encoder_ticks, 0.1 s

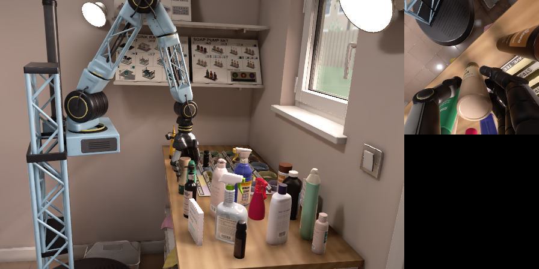R joints 37 26 18 139 -28 17 -26, 447 -151 114, 0 0 -100, 85 52 0, 48, tips 0 -33 177, 30 25 178, 0 39 179, -30 26 178. Torso joints 571. Camera -28 -1454 644, 38 89 -25, 92 -38 4
2470,2348,2248,3635,1732,2243,1750,48,0,-33,177,30,25,178,0,39,179,-30,26,178,571

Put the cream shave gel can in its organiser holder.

2470,2349,2248,3635,1732,2242,1750,32,0,-25,174,30,24,177,0,27,177,-30,25,177,571
